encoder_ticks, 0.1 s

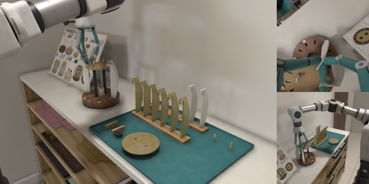R joints 107 -5 -97 65 -73 90 -137, 491 209 185, -2 -1 -100, 89 45 -2, 1, tips 0 -9 199, 5 4 199, -4 3 199. Torso joints 341. Base. Camera 59 -778 478, 54 75 -39, 81 -58 -1
3270,1986,948,2792,1221,3068,488,1,0,-9,199,5,4,199,-4,3,199,341,0,0,2048

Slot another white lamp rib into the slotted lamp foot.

3270,1986,948,2792,1221,3068,488,6,0,-11,199,8,5,199,-7,5,199,341,0,0,2048
